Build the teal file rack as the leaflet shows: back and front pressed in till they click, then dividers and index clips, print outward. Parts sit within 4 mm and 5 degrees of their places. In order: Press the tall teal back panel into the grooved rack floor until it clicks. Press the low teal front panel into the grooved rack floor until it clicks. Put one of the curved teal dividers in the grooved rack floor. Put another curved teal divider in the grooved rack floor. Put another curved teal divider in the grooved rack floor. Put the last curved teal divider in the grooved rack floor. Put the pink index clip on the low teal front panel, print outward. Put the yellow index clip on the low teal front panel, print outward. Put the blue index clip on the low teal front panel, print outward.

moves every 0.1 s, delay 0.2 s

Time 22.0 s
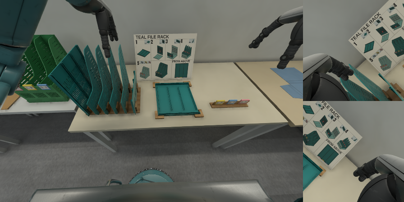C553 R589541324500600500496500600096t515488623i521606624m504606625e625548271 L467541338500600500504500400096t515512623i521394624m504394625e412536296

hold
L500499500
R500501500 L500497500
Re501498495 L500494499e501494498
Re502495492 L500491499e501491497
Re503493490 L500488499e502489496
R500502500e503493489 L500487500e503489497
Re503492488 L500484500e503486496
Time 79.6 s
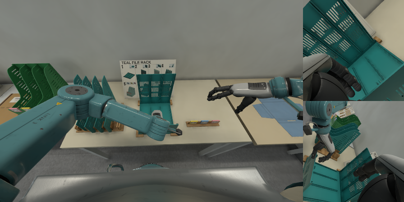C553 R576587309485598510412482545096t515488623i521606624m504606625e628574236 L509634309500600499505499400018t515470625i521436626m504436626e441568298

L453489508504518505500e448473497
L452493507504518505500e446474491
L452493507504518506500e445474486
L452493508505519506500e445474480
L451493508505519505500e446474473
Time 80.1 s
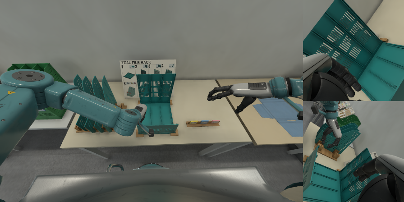C553 R576587309485598510412482545096t515488623i521606624m504606625e628574236 L486623313493599509474506404018t515470625i521436626m504436626e417554299

L451493507505518505500e446477466
L452493507504518505500e447486457
L452493507504518505500e449492449
L451493508505518505500e454497443
L451493508505518505500e461498442
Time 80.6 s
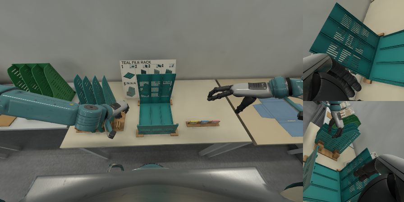C553 R576587309485598510412482545096t515488623i521606624m504606625e628574236 L463620317488597520445510417018t515470625i521436626m504436626e389543283

L451494508504519505500e470498445
L452494508504519505500e478497451
L454493507505518505500
L461494506505515504500
L468495506504512504500
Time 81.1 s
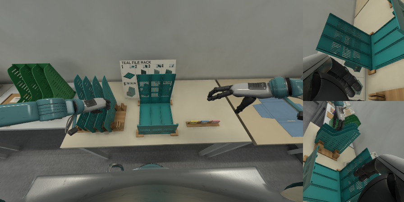C553 R576587309485598510412482545096t515488623i521606624m504606625e628574236 L437616321488594531421510440018t515470625i521436626m504436626e370541255

L472497505503510504500e497493489
L473497505502510504500e497499488
L471496504502511503500e498506486
L470495505503512503500e498508485
L469496505503513503500e499507488
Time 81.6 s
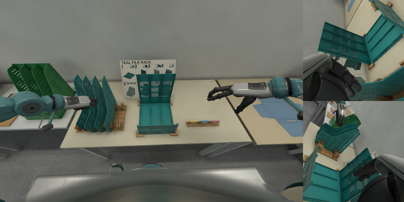C553 R576587309485598510412482545096t515488623i521606624m504606625e628574236 L419613325490591540408507461018t515470625i521436626m504436626e367537245

L462496506504515504500
L456495508504517505500
L457499515504516505500
L465505522504514504500
L480509524
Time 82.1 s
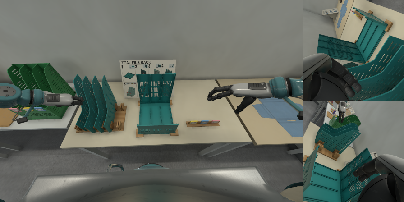C553 R576587309485598510412482545096t515488623i521606624m504606625e628574237 L401611328495588547401503483018t515470625i521436626m504436626e366540240

L493510519501503501500
L499506511
hold
hold
hold
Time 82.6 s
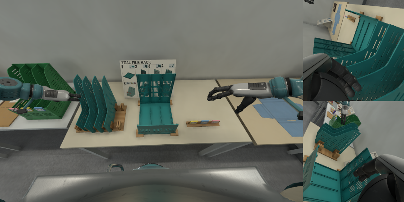C553 R576587309485598510412482545096t515488623i521606624m504606625e629574236 L392614337499586550400501497018t515470625i521436626m504436626e369541251

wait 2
L499505503
L499511508
L499519515500500501500e507514517
L499525520e510523521
L499530522e514526524
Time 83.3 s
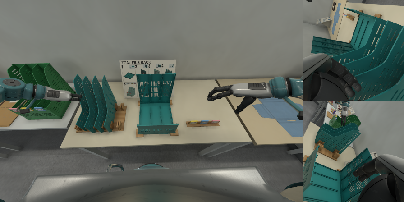C553 R576587309485598510412482545096t515488623i521606624m504606625e629574237 L392616339499586550400501496018t515470625i521436626m504436626e370542254

L499530522e517527525
L500527519e517526522
L500523515e516523518
L499516511e513517513
L499511507t500495500i500504500m500504500e509511508
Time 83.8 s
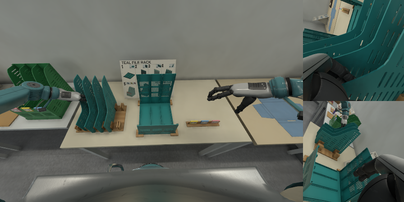C553 R576587309485598510412482545096t515488623i521606624m504606625e629574236 L391632350498586550400500497018t515470625i521436626m504436626e377555266

L500506504t500492500i500506500m500506500e505507504
L500503503i500507500e503505502
Lt500493499i500507499m500506499
Lt500494499i500507499m500506499
Lt500495500i500506500m500506500
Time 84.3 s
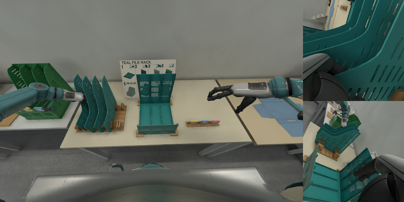C553 R576587309485598510412482545096t515488623i521606624m504606625e629574237 L391636353498586551400500496006t515463625i521442626m504442626e382561270

Lt500501500i500501500m500505500
Lt500494498i500504498m501501499
Lt501487495i499508496m501502498
L499501500t502481492i499509495m501503497
hold
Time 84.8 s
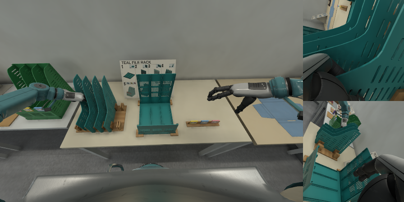C553 R576587309485598510412482545096t515488623i521606624m504606625e628574237 L391636353498586550400500496000t515461625i521448626m504446626e382561270

Lt502483493
Lt502485494i499511495m500505498
L500498500
L500491499
L500481500
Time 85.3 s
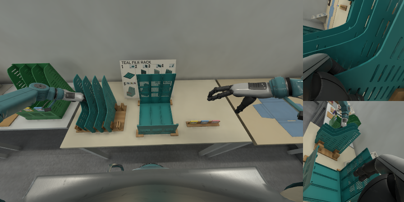C553 R576587309485598510412482545096t515488623i521606624m504606625e629574236 L391636353498586551400500496000t515459624i521446626m505446625e382561270

L500468500
L500459500
L500462499500500499500
L501473499
L501487500
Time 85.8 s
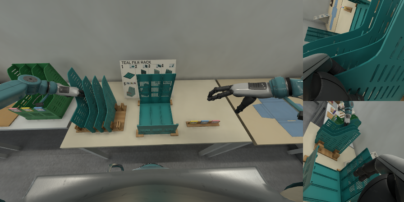C553 R576587309485598510412482545096t515488623i521606624m504606625e629574237 L391622353498586551400499496000t515459624i521446626m504446625e378555266

hold
L500499500
hold
hold
L500491500
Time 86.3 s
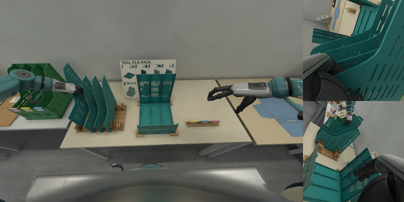C553 R576587309485598510412482545096t515488623i521606624m504606625e629574236 L391617353498586551400500496000t515459624i521446626m504446625e376552265

L500481500
L500465500
L500453500
L500444500500501501500
L500442500
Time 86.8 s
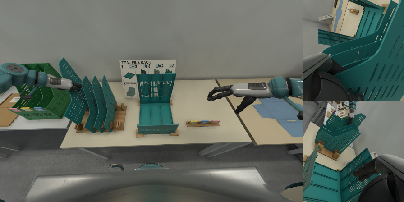C553 R576587309485598510412482545096t515488623i521606624m504606625e629574236 L391610353498586551400500496000t515459624i521446626m504446625e375549263

L500441500
L500441500
L503442500e501478502
L507444500500501500500e503479505
L520450500
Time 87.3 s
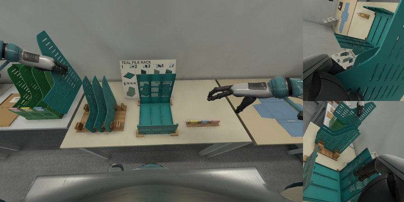C553 R576587309485598510412482545096t515488623i521606624m504606625e629574237 L391577353498586551400499497000t515459624i521446626m504446625e373540261

L535461500
L549477501499500501500
L556491501
L558499501e505495510
L558501500e507495511
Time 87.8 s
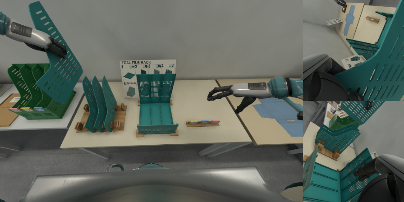C553 R576587309485598510412482545096t515488623i521606624m504606625e629574237 L407557353497586550400498498000t515459624i521446626m504446625e375532264

L558501500t502486495i500512495e509495514
L559501500500501500500e512495518
L559501500e515493520
L559501500e518492522
L559501500e520493523
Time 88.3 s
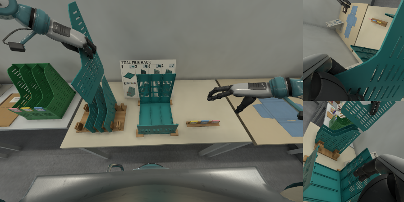C553 R576587309485598510412482545096t515488623i521606624m504606625e629574237 L438558353497586550400497498000t516459624i522446625m504446625e379529271

L559501500e524490524
L558501500
L558500500
L558501500
L558501500501501500500e537489523
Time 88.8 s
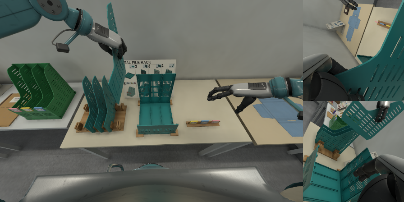C553 R576587309485598510412482545096t515488623i521606624m504606625e629574237 L468558353497586550400497498000t516459624i522447625m504446625e391524283

L558501500
L558500500
L559501500
L559501501e549494515
L558500500e552493512
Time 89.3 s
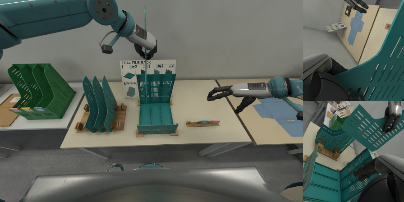C553 R576587309485598510412482545096t515488623i521606624m504606625e629574237 L495559354497586551400497499000t516459624i522447625m504446625e411520296

L557500500e553496509
L556500500e552499505
L552502500e550502502
L538504501
L523506501
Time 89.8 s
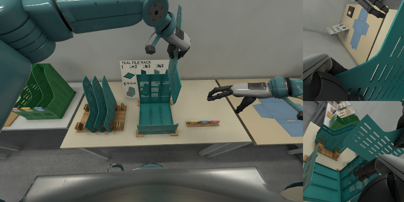C553 R576587309485598510412482545096t515488623i521606624m504606625e629574237 L526560354497586550400497499000t516459624i522447625m504446625e438518302

L509505500
L502502500
hold
hold
L500504499
L500508498501498499500e498505502
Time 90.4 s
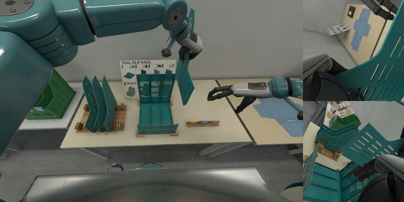C553 R576587309485598510412482545096t515488623i521606624m504606625e629574236 L537562354497586551400497499000t516459624i522447625m504446625e450520302

L500510499e496508502
L500509499e497511503
L500508500e500509502
L500509500
L500509500
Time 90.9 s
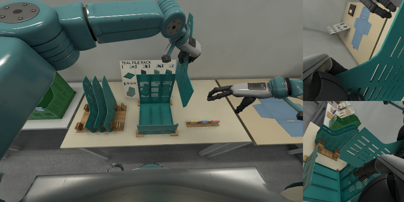C553 R576587309485598510412482545096t515488623i521606624m504606625e628574236 L537566354497586552400498497000t516459624i522447625m504446625e449523303

L500513499e499511502
L500520500e499519503
L500529500
L500538500e500528503
L500547500e501535502
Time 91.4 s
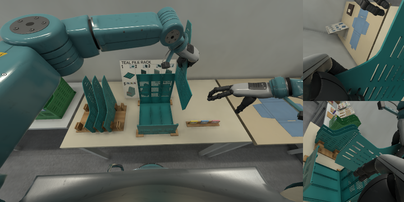C553 R576587309485598510412482545096t515488623i521606624m504606625e629574237 L537572354497586551400498497000t516459624i522447625m504446625e448528304

L500551500e501537500
L500550500e502539498
L500543500e502534496
L500533500
L500518500
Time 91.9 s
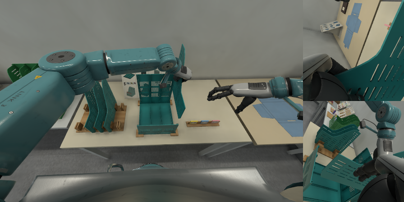C553 R576587309485598510412482545096t515488623i521606624m504606625e629574236 L537593354497586551400498497000t516459624i522447625m504446625e449546304

hold
hold
hold
L500501500
L500504500
L500506500
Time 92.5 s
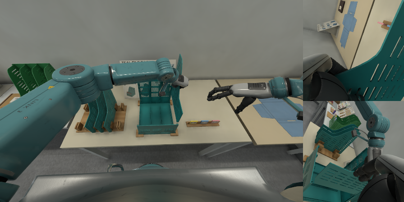C553 R576587309485598510412482545096t515488623i521606624m504606625e628574236 L537605354497586552400498497000t516459624i522447625m504446625e449553303

L500508500
L499511500
L499512499
L500508499t503486495m500504498
hold
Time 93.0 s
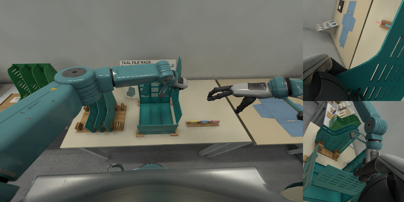C553 R576587309485598510412482545096t515488623i521606624m504606625e628574236 L537609354497586552400498497000t516459624i522447625m504446625e450555302

L500500500e500505499
Le499504499
hold
hold
hold
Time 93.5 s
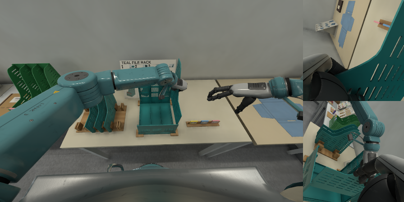C553 R576587309485598510412482545096t515488623i521606624m504606625e628574236 L537611354497586551400498497000t516459624i522447625m504446625e450557302

L500510500i497512495
L501522500
L501536500
L500542500e509530489
L499543500
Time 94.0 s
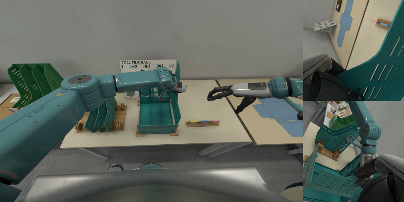C553 R576587309485598510412482545096t515488623i521606624m504606625e629574237 L537617354497586551400498497000t516460624i520447625m504446625e451559301

L500537500
L500526500
L500516500
L500509500
L500505500
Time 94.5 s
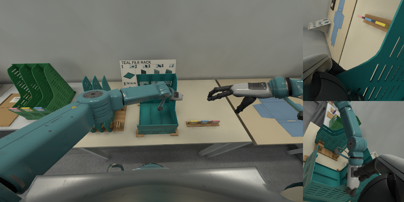C553 R576587309485598510412482545096t515488623i521606624m504606625e629574237 L537634354497586551400498497000t516460624i520447625m504446625e456571296

L500503500
Lt502486495
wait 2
L500499500t501493498i500506498m500502499
L500498501t501500500i501500500m500501500
Lt500501500i500499500m500499500
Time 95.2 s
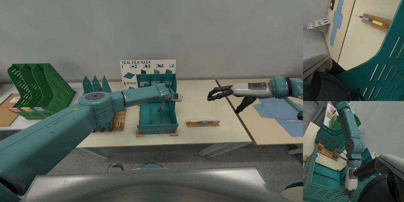C553 R576587309485598510412482545096t515488623i521606624m504606625e629574237 L537637354497586552400498497000t515460624i520447625m504446625e457572295

Lt500501500i500498500m500498500
Lt500502500i499498500m500497500
Lt500502500i499497500m500497500
Lt500508500i500492500m500493500
Lt499507500i501493500
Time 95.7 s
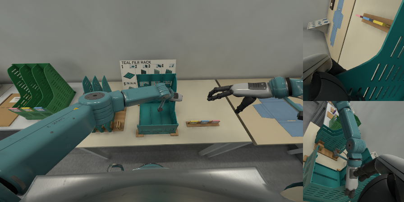C553 R576587309485598510412482545096t515488623i521606624m504606625e629574237 L537637354497586551400498497003t516462625i520444626m504444625e457572295

Lm500495500
Li501498500
L500497497
L500490492i501500500
L500480485
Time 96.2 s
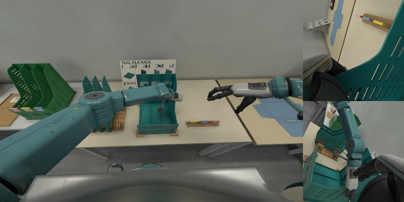C553 R576587309485598510412482545096t515488623i521606624m504606625e629574236 L537637354497586551400498497017t515469625i520437626m504437625e457572295

L501469477
L501461471
L501457467
L492460469e478486507
L478467473499500500500e469487506
